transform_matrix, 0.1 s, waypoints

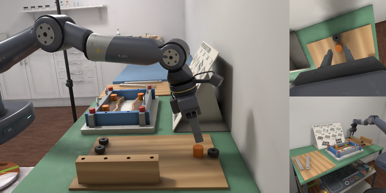R 787 -132 74, 25 1 -97, 2 -100 0, 37. Base. Camera 736 -790 379, -12 95 -28, 99 11 -7
matrix: 0.969 0.019 0.247 0.787 0.017 -1.000 0.006 -0.132 0.247 -0.002 -0.969 0.074; gripper: 0.037
base: 0.000 0.000 0.000

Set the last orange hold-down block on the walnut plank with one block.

matrix: 0.970 0.018 0.243 0.787 0.017 -1.000 0.007 -0.133 0.243 -0.003 -0.970 0.052
base: 0.000 -0.001 0.000
